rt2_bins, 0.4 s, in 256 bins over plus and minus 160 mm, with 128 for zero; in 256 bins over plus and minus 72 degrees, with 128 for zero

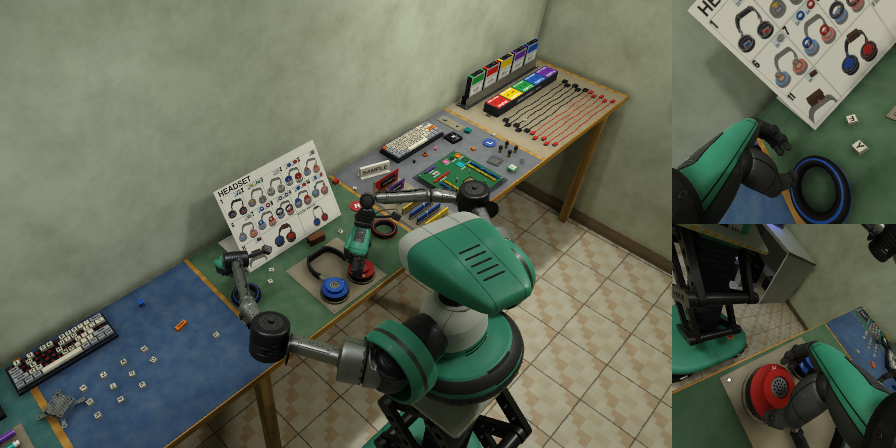R 470 -107 50, 0 0 -100, -49 87 0, 72, tips 15 3 124, 23 90 126, 6 90 125, -10 40 66, -22 39 60. L 698 230 62, 0 0 -100, -96 26 0, 30, tips 15 -25 124, 23 -69 125, 7 -69 126, -10 -40 66, -21 -39 60. Base. Camera -373 787 1426, 53 -49 -70, -68 -73 0

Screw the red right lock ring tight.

0 127 129 129 129 128 209 64 128 128 128 128 128 128 128 128 128 128 128 128 128 128 128 128 128 128 128 128 128 177 128 128 128 128 128 128 128 128 128 128 128 128 128 128 128 128 128 128
